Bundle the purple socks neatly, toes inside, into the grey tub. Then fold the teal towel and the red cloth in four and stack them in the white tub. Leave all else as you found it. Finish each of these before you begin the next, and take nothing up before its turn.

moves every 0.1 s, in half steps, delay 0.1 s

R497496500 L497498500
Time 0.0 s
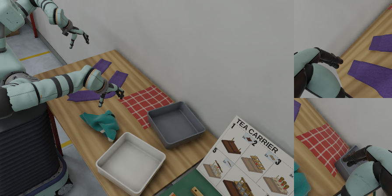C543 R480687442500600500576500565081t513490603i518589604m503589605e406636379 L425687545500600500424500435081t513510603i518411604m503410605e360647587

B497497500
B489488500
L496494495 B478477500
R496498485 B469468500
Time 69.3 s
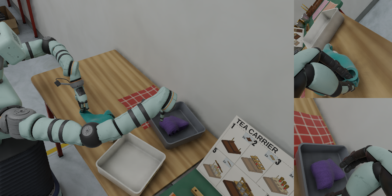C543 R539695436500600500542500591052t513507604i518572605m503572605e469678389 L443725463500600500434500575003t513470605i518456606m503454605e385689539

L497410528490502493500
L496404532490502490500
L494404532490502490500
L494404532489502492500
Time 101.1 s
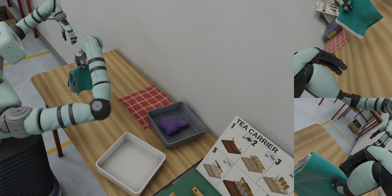C543 R437691499500600500434500575008t513529603i518550604m503550605e471678420 L407693562507600495418508557051t513492604i518429606m503429605e329694573

hold
hold
hold
hold
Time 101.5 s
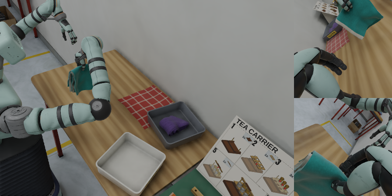C543 R437691499500600500434501575008t513529603i518550604m503550605e471678420 L407693562507600495418508557051t513492604i518429606m503429605e329694573

hold
hold
B500496500
B500487500
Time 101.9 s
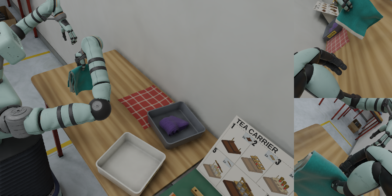C543 R437691499500600500434500575008t513529603i518550604m503550605e471678420 L407693562507600495418508557051t513492604i518429606m503429605e329694573

B500476500
B500465500
B500456500
B501449500
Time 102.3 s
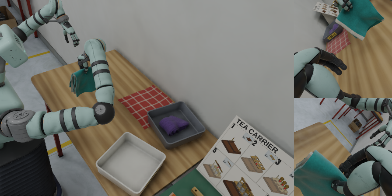C543 R443691492501600499434501575008t513529603i518550604m503550605e478678412 L413693555507600495418509556051t513492604i518429606m503429605e335694565

B501442500
B500438500
B500436500
B501435500
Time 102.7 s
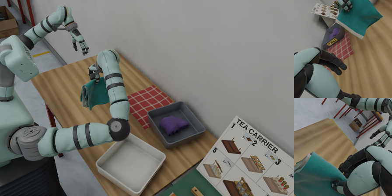C543 R460691473500600500434501575008t513529603i518550604m503550605e494678394 L430693536507600495418509557051t513492604i518429606m503429605e351694547

B501436499
B500439499
B500444500
B501451500
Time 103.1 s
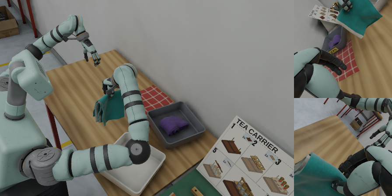C543 R479691451500600500435500576008t513529603i518550604m503550605e512678372 L449693514507600495418508557051t513492604i518429606m503429605e370694525

B501459500
B500468500
B500479500
B500490500
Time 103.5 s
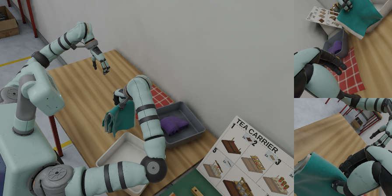C543 R490691438500600500434500576008t513529603i518550604m503550605e524678358 L460692501507600495418508557051t513492604i518429606m503429605e382694511

hold
hold
hold
hold
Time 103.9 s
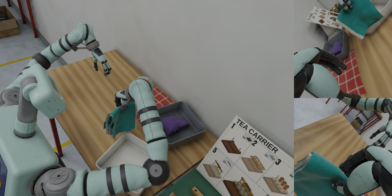C543 R492691435500600500434500576008t513529603i518550604m503550605e526678356 L462693498507600495418508557051t513492604i518429606m503429605e384694509

hold
hold
hold
hold
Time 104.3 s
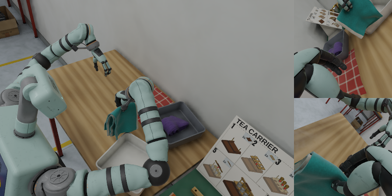C543 R493691435500600500434500576008t513529603i518550604m503550605e526678356 L462693498507600495418508557051t513492604i518429606m503429605e384694509

hold
hold
hold
hold
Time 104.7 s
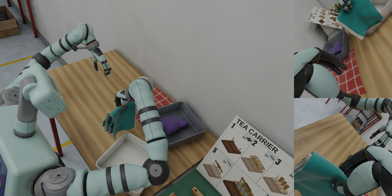C543 R492691435500600500434500576008t513529603i518550604m503550605e526678356 L462693498507600495418508557051t513492604i518429606m503429605e384694509

hold
hold
hold
hold
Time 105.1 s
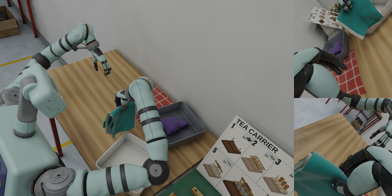C543 R492691435500600500434500576008t513529603i518550604m503550605e526678356 L462693498507600495418508557051t513492604i518429606m503429605e384694509

hold
hold
hold
hold
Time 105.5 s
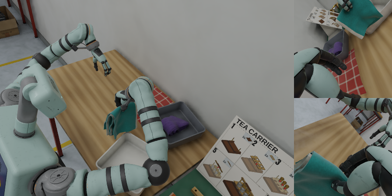C543 R492691435500600500434500576008t513529603i518550604m503550605e526678356 L462693498507600495418508557051t513492604i518429606m503429605e384694509

hold
hold
hold
hold
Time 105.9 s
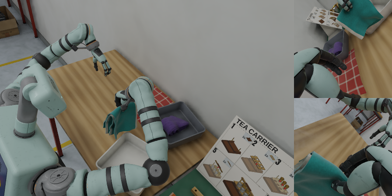C543 R492691435500600500434500576008t513529603i518550604m503550605e526678356 L462693498507600495418508557051t513492604i518429606m503429605e384694509

hold
hold
hold
hold
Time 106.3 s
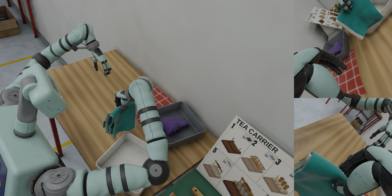C543 R492691435500600500434500576008t513529603i518550604m503550605e526678356 L462693498507600495418508557051t513492604i518429606m503429605e384694509

hold
hold
hold
hold
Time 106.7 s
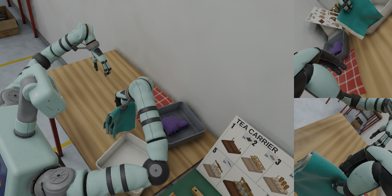C543 R492691435500600500434500576008t513529603i518550604m503550605e526678356 L462693498507600495418508557051t513492604i518429606m503429605e384694509

hold
hold
hold
hold
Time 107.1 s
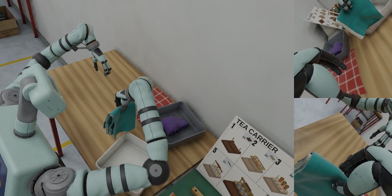C543 R492691435500600500434500576008t513529603i518550604m503550605e526678356 L462693498507600495418508557051t513492604i518429606m503429605e384694509

hold
hold
hold
hold
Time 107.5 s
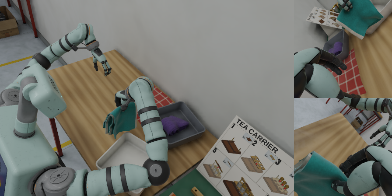C543 R492691435500600500434500576008t513529603i518550604m503550605e526678356 L462693498507600495418508557051t513492604i518429606m503429605e384694509

hold
hold
hold
hold
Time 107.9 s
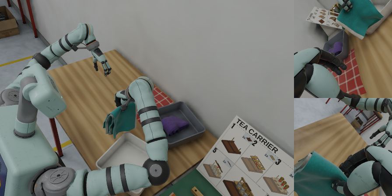C543 R492691435500600500434500576008t513529603i518550604m503550605e526678356 L462693498507600495418508557051t513492604i518429606m503429605e384694509

hold
R484510471504492501500
R469524445509482502500
R463534428512476504500
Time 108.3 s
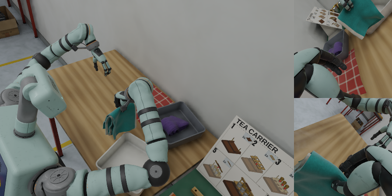C543 R491692433500600501433499574008t513529603i518550604m503550605e526679354 L462693499507600495418509557051t513492604i518429606m503429605e384694509

R464538421514474505500
R482542420511478505500
R507542423506482505500
R537538433
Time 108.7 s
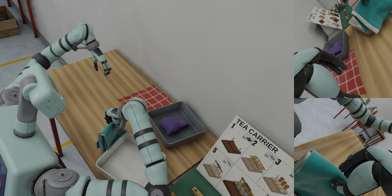C543 R485700418497599511421491561008t514530603i518550605m503550605e528688338 L462693498507600495418509557051t513492604i518429606m503429605e384694509

R557534443500496500500
R566534447
R565536451
R558536458499500502500
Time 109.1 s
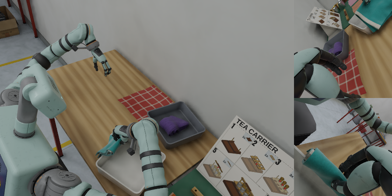C543 R496709405495599513419489557008t514530603i518550605m503550605e524692320 L462693498507600495418509557051t513492604i518429606m503429605e384694509

R549538464500500503500
R542540469502500504500
R536542472504500505500m501497499
R532544474504500505500
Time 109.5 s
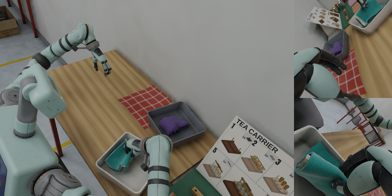C543 R507718397492599514419486557008t514530603i518550605m503550605e520694310 L462693498507600495418508557051t513492604i518429606m503429605e384694509

R533544475502500504500
R531542475502500504500
R525538479502500504500
R514520488
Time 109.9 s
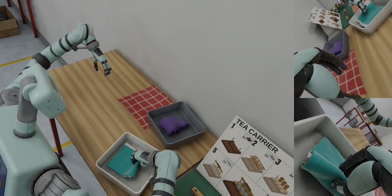C543 R514727392489598517420481556008t514530603i518550605m504550605e517698305 L462693498507600495418508557051t513492604i518429606m503429605e384694509

R504504495500500500500
hold
hold
hold
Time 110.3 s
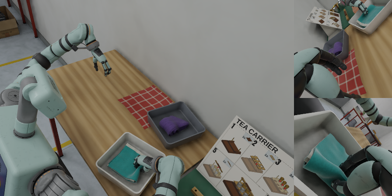C543 R517731390487598518420479556008t514530603i518550605m504550605e517699304 L462693498507600495418508557051t513492604i518429606m503429605e384694509

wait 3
Rt499504499i500497499m500500499
Rt499489502i500511502m499513501
Rt499474502i500525501m500523501
Rt499471501i500527500m500525500
Rm500518499
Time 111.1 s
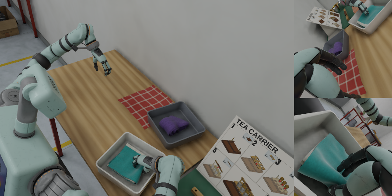C543 R517731390487598518420479556040t513514606i518567607m503566606e517699304 L462693498507600495418508557051t513492604i518429606m503429605e384694509

hold
hold
hold
hold
hold
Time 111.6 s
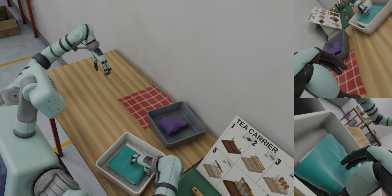C543 R517731390487598518420479556068t513499605i518579605m503579605e517699304 L462693498507600495418508557051t513492604i518429606m503429605e384694509

R498492499
R501486496
R501476496
R496468499500504497500
R489450505498510493500
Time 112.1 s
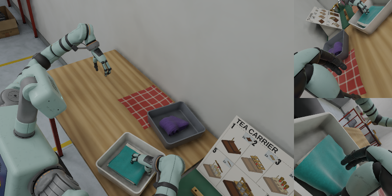C543 R517729390487598518420479556068t513499605i518579605m503579605e517697304 L462693498507600495418508557051t513492604i518429606m503429605e384694509

R484428508494514488500
R493424517495522486500 L508506503500492500500
R507434528495530489500 L527518507500478500500
R521456535496536495500 L546532512500466503500
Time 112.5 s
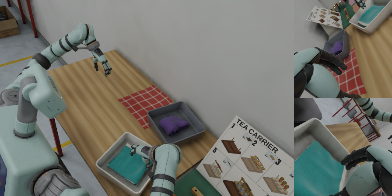C543 R516716392497599515426488566068t513499605i518579605m503579605e516689304 L463693498507600495417508555051t513492604i518429606m503429605e384695509

R533476536497544500500 L558540515500456503500
R540490537498548503500 L563544516500452503500
R545496540498550503500 L564544515500450503500
R548500545499550502500 L565544516502450501500
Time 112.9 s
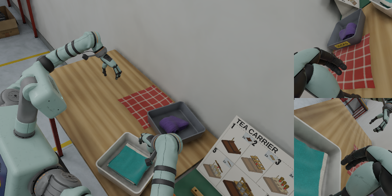C543 R523710400502599511450491586068t513499605i518579605m503579605e519688309 L475702502505600497404506527051t513492604i518429606m503429605e389698509

R551500545499550502500 L564544517503450502500
R550502544500550503500 L564544517503450502500
R551502545500550503500 L564544517502450501500
R551502545499550502500 L565544516502450501500
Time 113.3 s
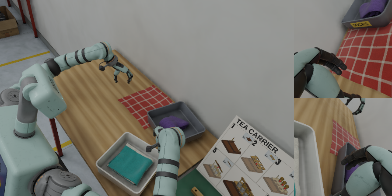C543 R534710410503600508486492599068t513499605i518579605m503579605e522689316 L490713506503600499401502489051t513492604i518429606m503429605e399700506

R551500545497550500500 L565546516502448501500
R550500544499550502500 L561544515503450502500
R550502544499550502500 L555542516503452502500
R551502545497550500500 L548548513502464501500
